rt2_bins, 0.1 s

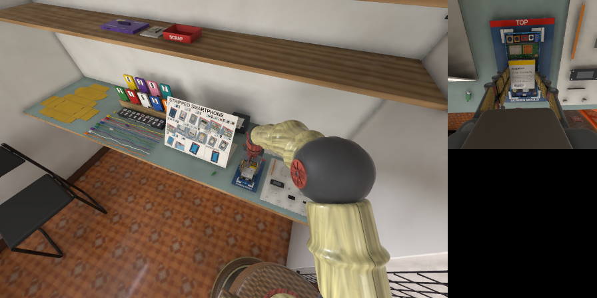R 499 352 841, 1 1 -100, 15 -99 0, 61. Camera 41 234 1613, 52 31 -79, 52 -86 0

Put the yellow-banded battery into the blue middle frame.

0 128 128 128 128 128 128 117
